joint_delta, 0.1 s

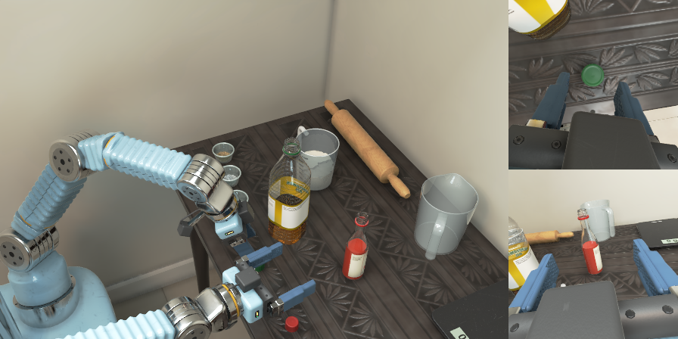R joints -20 -20 -23 124 -37 -14 8, 521 -314 926, 99 14 -1, 14 -99 0, 94. L joints -45 39 10 62 -33 77 37, 505 -155 832, 38 -12 -91, -31 -95 0, 57. Torso joints 239. Camera 177 -899 1792, 31 67 -67, 91 -42 0

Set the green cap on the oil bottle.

L511512495527496459506500
